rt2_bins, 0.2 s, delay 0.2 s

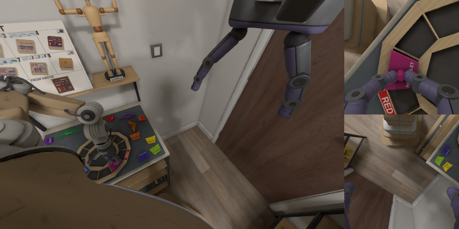R 283 24 530, 0 0 -100, 0 100 0, 126, tips 0 -74 146, 0 74 147. L 143 419 57, -15 -3 -99, -20 98 0, 7, tips 0 11 145, 0 -13 146. Base. Camera 85 43 652, 61 33 -72, 48 -88 0

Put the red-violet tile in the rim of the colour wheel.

0 128 128 128 128 128 128 0 128 128 128 128 128 128 127 128 125 128 128 128 255 128 128 128 128 128 128 128 128 128
